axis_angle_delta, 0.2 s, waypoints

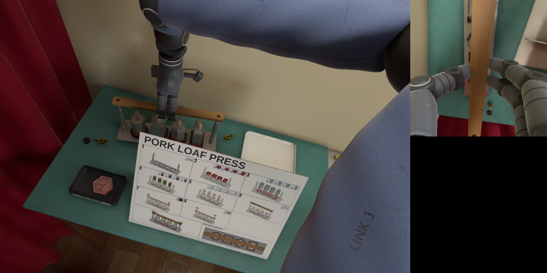R 773 -83 997, 0 0 -100, -100 -6 0, 22, tips 0 -22 176, 15 22 178, -15 22 178. Base. Camera 284 -190 1608, 56 -2 -83, 16 -98 13

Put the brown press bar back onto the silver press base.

position: 0.0 -0.1 -0.4; rotation: 0.06 0.04 1.00 0.4; gripper: 0.7; thumb: 0.0 2.1 -0.9; index: 0.0 -1.7 -0.6; middle: 0.0 -1.8 -0.6
base: 0.0 0.0 0.0
